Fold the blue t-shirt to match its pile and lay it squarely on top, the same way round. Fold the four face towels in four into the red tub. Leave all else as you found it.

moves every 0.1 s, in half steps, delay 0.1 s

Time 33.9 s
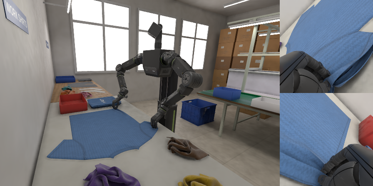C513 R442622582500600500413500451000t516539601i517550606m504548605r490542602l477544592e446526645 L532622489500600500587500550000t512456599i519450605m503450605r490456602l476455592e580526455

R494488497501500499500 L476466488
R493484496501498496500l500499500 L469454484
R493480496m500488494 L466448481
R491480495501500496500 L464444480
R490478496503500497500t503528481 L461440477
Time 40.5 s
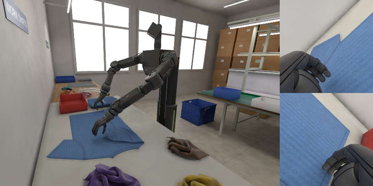C513 R406609559512599506414513451040t513513605i517566605m503566606r490566602l477568592e436515624 L437609447488599493586514549039t512486605i518435605m503435606r489434602l476433592e525528464

R503436500 L504434501
R501464501
hold
hold
hold
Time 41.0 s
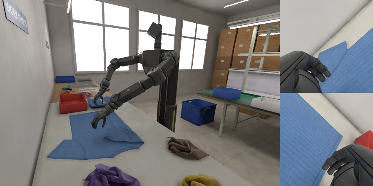C513 R406603559512599506414514451040t513513605i517566605m503566606r490566602l477568592e435510627 L437603447488599493586514549039t512486605i518435605m503435606r489434602l476433592e527522460

hold
R504498501 L504496501
R506498500 L508496500 B502500498
R510498498 L514498500500498500500 B503501496
R513500495500498500500 L521500498 B505502494
R515500493500496500500 L530500498500496500500 B507502493
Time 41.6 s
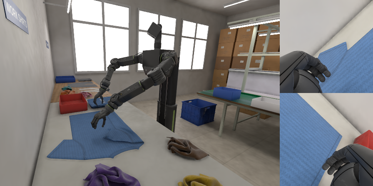C513 R406603560512599506414514451040t513513605i517566605m503566606r490566602l477568592e435510627 L437602448488599493586514548039t512486605i518435605m503435606r489434602l476433592e527522459

R520498491500494500500 L538500498500496500500 B509502491
R522498491 L544500498500494500500 B510502489
R525498491500494500500 L551500499500494500500 B511503487
R529498489500494500500 L557498499500492500500 B513503486
R534498488500492500500 L562498496500492500500 B514503485
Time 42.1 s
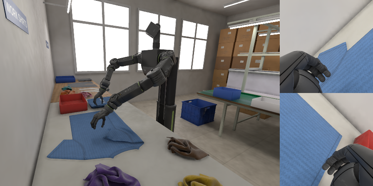C513 R406603560512599506413514452040t513513605i517566605m503566606r490566602l477568592e433510628 L436602448488599493587514548039t512486605i518435605m503435606r489434602l476433592e526522452

R535500487500492500500 L565500496500492500500e548494479 B515503484
R535500487500492500500 L568500496500492500500e550492479 B515504483
R538500486500490500500 L572498497500492500500e553492479 B516504482
R539498485500490500500 L575498497500492500500e555494480 B517504482
R541498486500490500500 L576498496500490500500e556496482 B517504482
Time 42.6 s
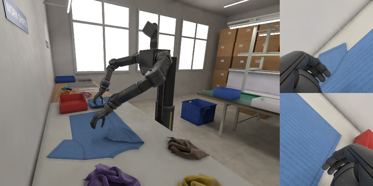C513 R406603560512599506413514452040t513513605i517566605m503566606r490566602l477568592e430511629 L436602448488599493587514548039t512486605i518435605m503435606r489434602l476433592e523521443

R539500485500492500500e497500489 L573500496500490500500e552494483 B517504482
R539500485500492500500 L573500496500490500500 B516504482
R538498486500492500500 L572500497500492500500 B516504482
R537498488500490500500 L569498497500492500500 B515504483
R535498489500490500500 L566498497500492500500 B515504484
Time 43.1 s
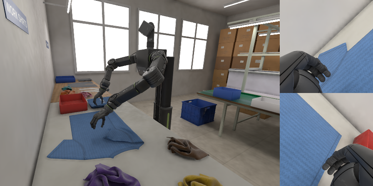C513 R406603560512599506413514452040t513513605i517566605m503566606r490566602l477568592e427512630 L436602448487599493587514548039t512486605i518435605m503435606r489434602l476433592e519520435

R534500488500492500500 L564498497501492499500 B513503485
R529500489500494500500 L558500497501494499500 B512503486
R528500491500494500500 L552500497500494500500 B511502488
R524498492500494500500 L547498498500494500500 B510502490
R521498492 L538498498 B508502491
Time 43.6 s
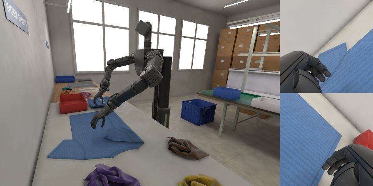C513 R406603560512599507414514452040t513513605i517566605m503566606r490566602l477568592e425513631 L437602448488599493587514548039t512486605i518435605m503435606r489434602l476433592e516519431

R517498494500496500500 L531498499500496500500 B506502493
R514498497 L525498499 B505501495
R510498498 B503501497
L510498501
hold
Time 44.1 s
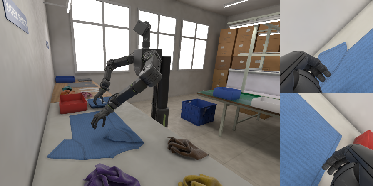C513 R407603560512599507414514452040t513513605i517566605m503566606r490566602l477568592e425513631 L437602447488599493587514548039t512486605i518435605m503435606r489434602l476433592e515518429

hold
hold
R501500501
hold
hold
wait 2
